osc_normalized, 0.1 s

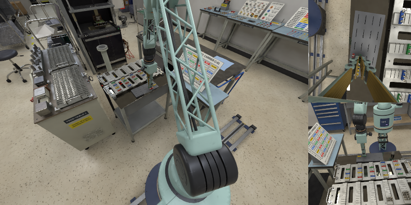R 760 -272 50, -1 0 -100, 100 1 -1, 6. Camera 43 167 795, 53 -36 -77, -56 -83 0

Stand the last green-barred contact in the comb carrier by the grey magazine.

[0.000, 0.000, 0.008, 0.000, 0.000, 0.000, 1.00]
